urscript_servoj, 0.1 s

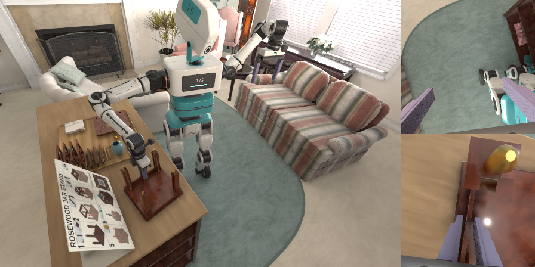R joints 73 73 -86 102 82 -78 -83, 418 -403 861, 0 0 -100, 92 38 0, 20. L joints 8 137 24 104 -35 102 -153, 298 324 1267, 0 0 -100, 0 -100 0, 128. Torso joints 391. Base. Camera 1061 -381 1716, -68 31 -67, 36 93 6
servoj([1.2670, 1.2794, -1.5091, 1.7883, 1.4375, -1.3653, -1.4439]) # right
rq_move(214) # right
servoj([0.1416, 2.3864, 0.4104, 1.8208, -0.6171, 1.7813, -2.6622]) # left
rq_move(0) # left
set_torso([0.391])
set_base([0.000, 0.000, 0.0000])

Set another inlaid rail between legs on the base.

servoj([1.2936, 1.2949, -1.4865, 1.8087, 1.4563, -1.4104, -1.4352]) # right
rq_move(212) # right
servoj([0.1437, 2.3850, 0.4095, 1.8221, -0.6176, 1.7818, -2.6620]) # left
set_base([0.000, 0.000, 0.0002])
